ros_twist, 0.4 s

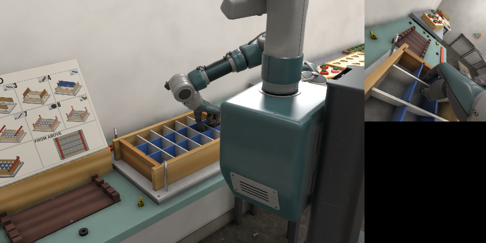R 478 -319 55, 0 -5 -100, -22 -97 4, 5, tips 14 37 124, 22 56 125, 4 57 126, -10 40 66, -21 39 59. Base. Camera -253 630 660, 60 -67 -43, -76 -65 -3

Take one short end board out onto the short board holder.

twist: {linear: {x: 0.000, y: 0.000, z: 0.000}, angular: {x: 0.00, y: 0.00, z: 0.00}}
gripper: {position: 0.038}
thumb: {thumb_x: 0.002, thumb_y: -0.043, thumb_z: -0.001}
index: {index_x: 0.003, index_y: 0.046, index_z: 0.000}
middle: {middle_x: 0.003, middle_y: 0.043, middle_z: -0.003}
ring: {ring_x: 0.000, ring_y: 0.000, ring_z: 0.000}
little: {little_x: 0.000, little_y: 0.000, little_z: 0.000}
cmd_vel: {linear: {x: 0.000, y: 0.000}, angular: {z: 0.000}}
